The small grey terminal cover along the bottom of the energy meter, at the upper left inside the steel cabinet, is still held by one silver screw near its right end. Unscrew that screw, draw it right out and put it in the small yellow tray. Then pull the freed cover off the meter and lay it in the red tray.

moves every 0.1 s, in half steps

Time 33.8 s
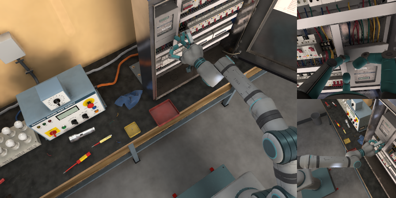C562 R527712451448500585430443457020t500502677i525515632m475514632e598672298

R489494506552498417500t500497503
R489496506557498412500t500497503
R489498506557498412500t500496503e498524500
R487498506557498412500
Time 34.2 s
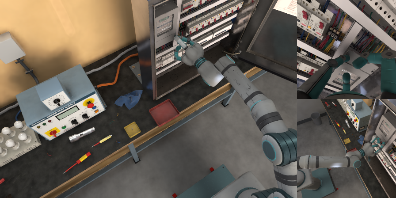C562 R528712450448500585416515448020t500502678i525515632m475514632e599675297

R487500506557498412500t500495503
R487500506557500412500
R487500506557500410500
R487502508557498410500t500495503
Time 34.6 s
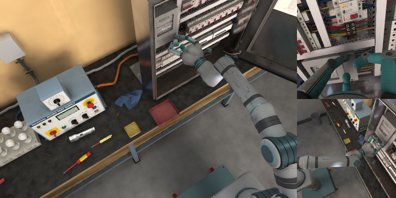C562 R528711450448500585449581469020t500501678i525515632m475514632e599679296

R487502508557498410500
R487504506557498410500t500494503
R487506508555498412500t500493503
R489506508553498414500e494536503
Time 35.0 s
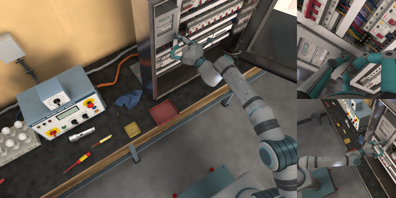C562 R527711450447500585513599508020t500502677i525515632m475514632e599683294

R491506507537500441500t500492504e496530503
R491506507515500476500
Rt500491505
hold
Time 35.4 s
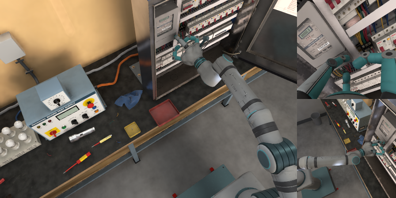C562 R527711450447500585538589524020t500502677i525515632m475514632e599687294

Rt500491506
R498506498t500490506
R506506487
R511502476t500492504
